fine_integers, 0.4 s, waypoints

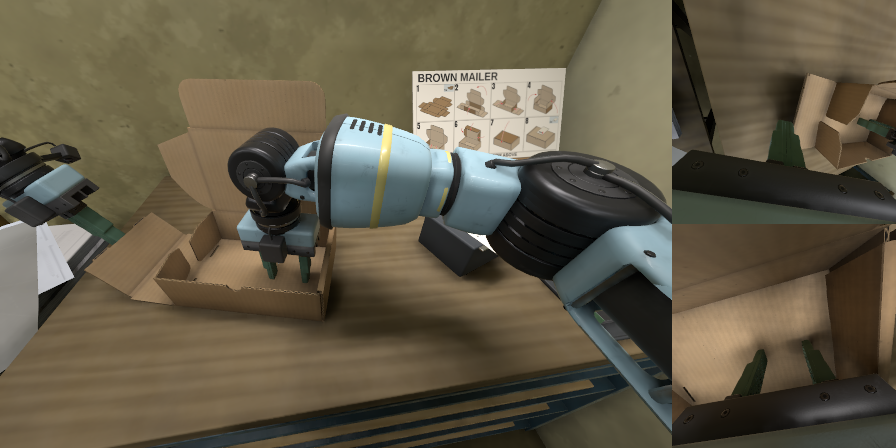R 509 77 15, 0 0 -100, -16 -99 0, 49. L 552 381 67, 4 -42 -91, -12 -90 41, 0. Base. Head -1 40. Camera 234 -2 355, 77 -1 -64, -2 -100 0
50896,7683,1479,31319,-2445,61,4945,55163,38100,6702,27050,-1564,901,0,0,0,0,-174,6953

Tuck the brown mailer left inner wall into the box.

51001,7585,182,31255,-2451,8,4986,55295,37055,7123,24608,-1628,-224,1200,-3,0,-1,-177,6933
